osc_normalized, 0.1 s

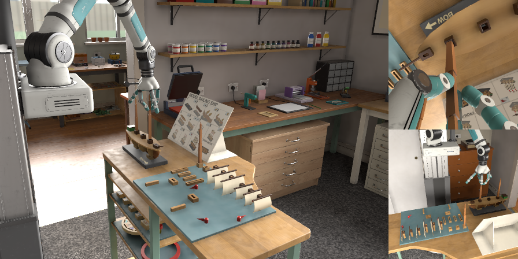R 497 328 279, 5 2 -100, 96 26 5, 11, tips 0 -12 147, 112 -37 130, 11 15 146, -5 9 147, -112 -36 130. Base. Camera -27 -1207 703, 42 85 -31, 90 -44 2

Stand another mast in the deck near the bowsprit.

[0.000, 0.000, -0.007, 0.000, 0.000, 0.000, 1.00, 0.000, 0.000, 0.000, 0.000, 0.000, 0.000, 0.000, 0.000, 0.000, 0.000, 0.000, 0.000, 0.000, 0.000, 0.000, 0.000, 0.000, 0.000]
